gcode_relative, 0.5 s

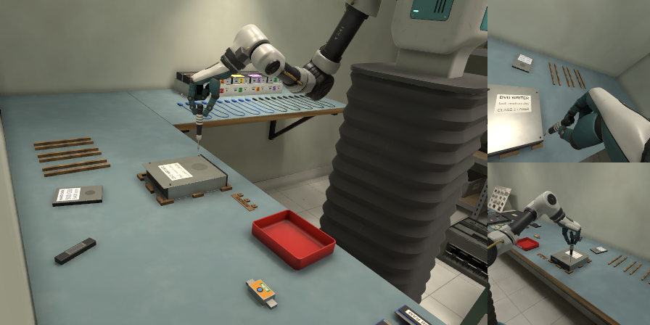R 413 -395 970, 9 -2 -100, 71 -70 8, 3, tips 18 34 124, 15 62 125, 7 44 66, -9 41 58, -20 39 54. Base. Camera 978 338 1226, -66 -64 -40, -72 68 9

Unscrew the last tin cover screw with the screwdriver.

G91 G1 X-0.1 Y5.1 Z0.4 A0.0 B0.2 C-47.5 S0.0
